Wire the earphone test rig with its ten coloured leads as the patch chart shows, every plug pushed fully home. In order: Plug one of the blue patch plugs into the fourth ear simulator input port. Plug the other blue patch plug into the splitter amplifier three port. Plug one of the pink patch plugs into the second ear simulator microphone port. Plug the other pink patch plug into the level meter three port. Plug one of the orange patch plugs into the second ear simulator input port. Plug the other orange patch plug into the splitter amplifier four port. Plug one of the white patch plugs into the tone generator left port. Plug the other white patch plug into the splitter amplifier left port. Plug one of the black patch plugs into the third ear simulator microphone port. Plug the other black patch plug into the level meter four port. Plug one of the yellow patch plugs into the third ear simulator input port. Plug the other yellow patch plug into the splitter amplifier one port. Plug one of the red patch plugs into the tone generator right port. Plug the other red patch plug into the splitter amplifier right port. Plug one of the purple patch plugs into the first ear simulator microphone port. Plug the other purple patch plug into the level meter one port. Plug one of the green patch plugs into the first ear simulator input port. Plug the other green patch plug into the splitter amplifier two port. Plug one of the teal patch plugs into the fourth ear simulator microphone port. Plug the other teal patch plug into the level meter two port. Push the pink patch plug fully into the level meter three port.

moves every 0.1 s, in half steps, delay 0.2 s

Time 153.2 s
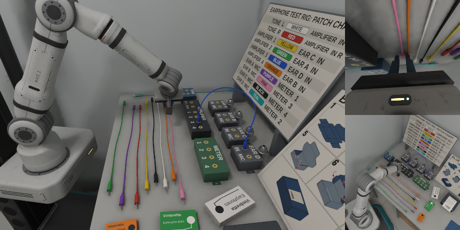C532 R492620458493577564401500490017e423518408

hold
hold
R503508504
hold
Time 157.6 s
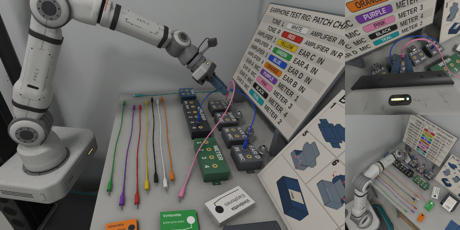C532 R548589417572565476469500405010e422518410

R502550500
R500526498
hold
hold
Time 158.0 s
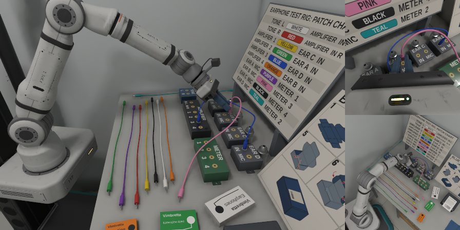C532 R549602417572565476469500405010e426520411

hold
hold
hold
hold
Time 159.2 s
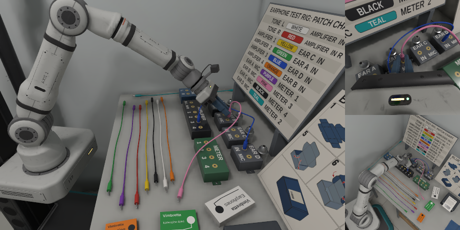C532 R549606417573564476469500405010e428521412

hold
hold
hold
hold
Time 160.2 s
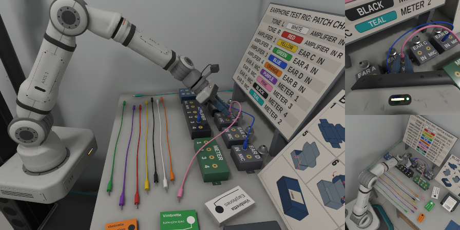C532 R549606417572565476469500405010e428521412

R500498500
hold
R498498500
R496500499
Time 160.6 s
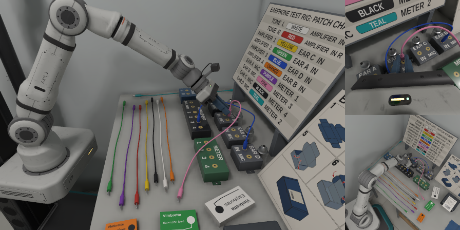C532 R549605417572565476469500405010e427521412

R496504499
R498510500
R500514500
R500514500
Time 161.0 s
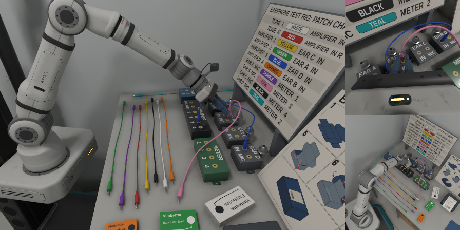C532 R548606417572565476469500405010e427521412

R500510500
hold
hold
hold
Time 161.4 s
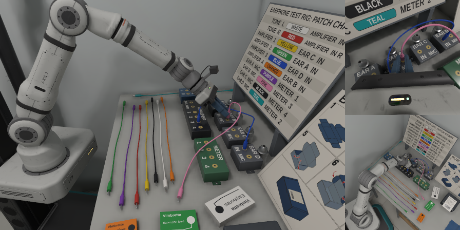C532 R548607417572565476469500405010e428521412

R500512500
R500520500
R500522500
R500526500
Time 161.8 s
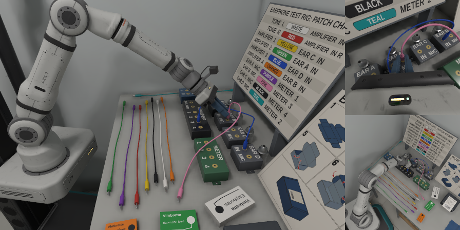C532 R548608417572565476469500405010e428521412

R500530500
R502532500
R500528500
hold
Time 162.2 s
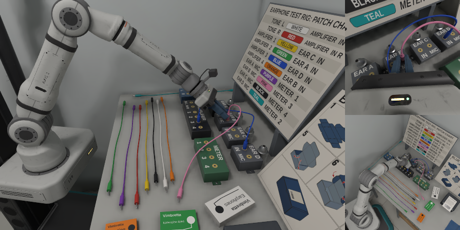C532 R548610417573564476469500405011e429522412

hold
hold
R500512500
R500504500
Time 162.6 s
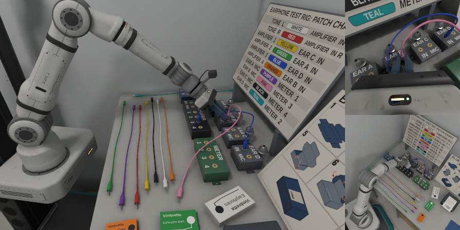C532 R548611417573563476469500405010e430522412

R500502500
R500502500500498502510
hold
hold
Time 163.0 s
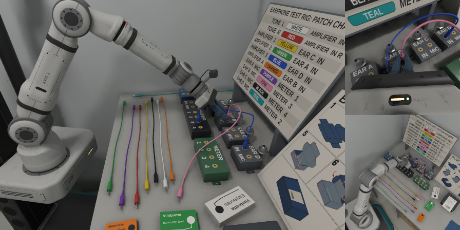C532 R548611417572565476469500405010e429522412

hold
hold
hold
R483484505
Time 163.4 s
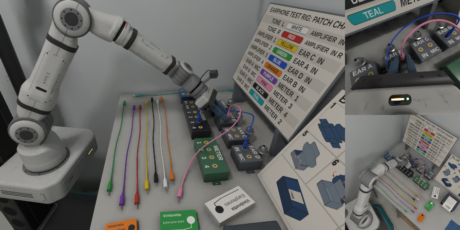C532 R548611417572565477470500405020e429522412

R466468513500500502500
R450456516503492507500
R448456516505484517500
R446454514504480524500
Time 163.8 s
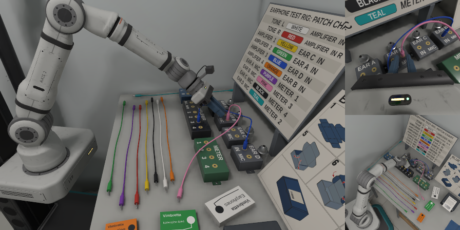C532 R542606419571567479472500404020e422518411

R446454518505476526500
R444452519505474528500
R443450519503472528500
R443452519503472528500
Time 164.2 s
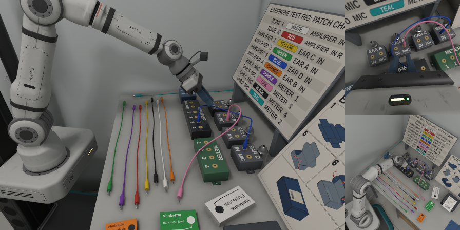C532 R532597422562577491486499401020e413513408

R443454513502472530500
R445454502500472531500
R448456494497472529500
R452460481497472529500
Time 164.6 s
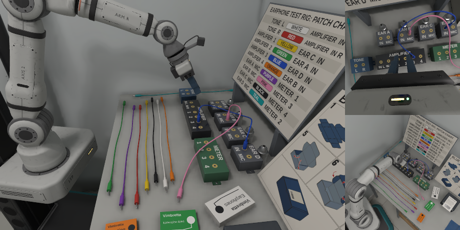C532 R518585425543590504509500400020e404510405

R454464470495474529500
R457466457493474528500
R458468449491474528500
R461472442489474529500
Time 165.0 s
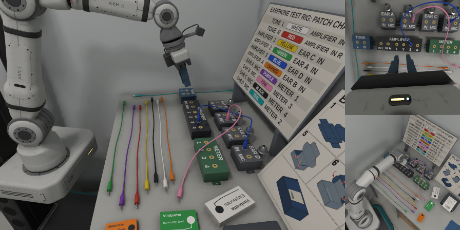C532 R509578420526596507526500403020e402509404

R462474438489472529500
R466478437487472527500
R472484438486474525500
R481494441484474525500
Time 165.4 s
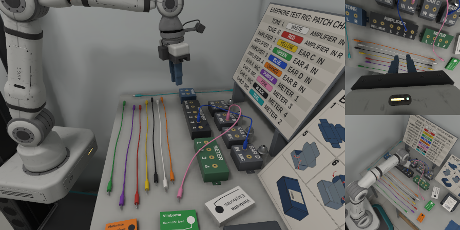C532 R501572408506600503545500411020e404510401

R489502441482474526500
R496510444482474524500
R502516447482474522500
R510526445479474520500
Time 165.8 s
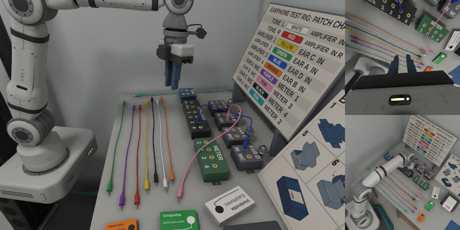C532 R498571394487599489564500423020e412513400

R519534448479474520500
R525542449479474518500
R529546450477474517500
R532548451476472515500
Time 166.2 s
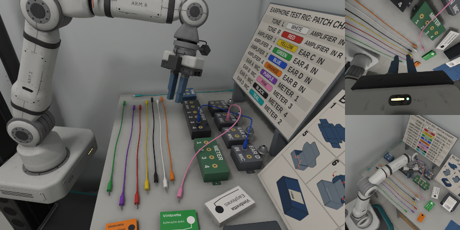C532 R501577384477594474576500435020e419516399

R532550451476472515500
R530548452476474513500
R528544456478476510500
R522534467481482508500
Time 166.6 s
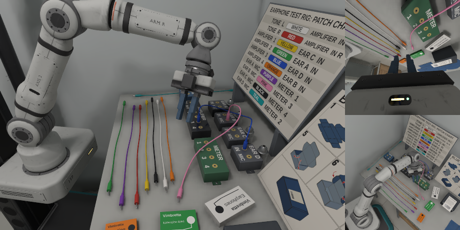C532 R507588373474585453588500452020e429521400

R516524477487488505500
R508512488493492503500
hold
hold
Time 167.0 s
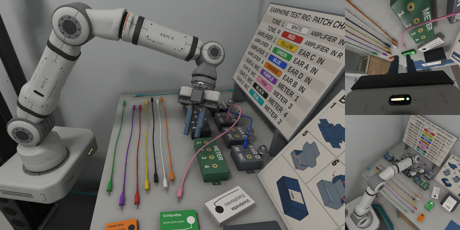C532 R512595367476577440593500464020e435525400

hold
R500500500
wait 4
R493512487500496500500
R488526470500492500500
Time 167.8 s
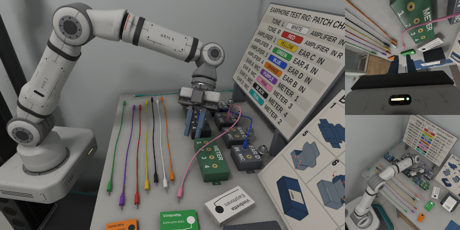C532 R512595367477576440593500464020e435525400

R481540453500490500500
R477550445500488500500
R477554441500486500500
R477554441502486498500
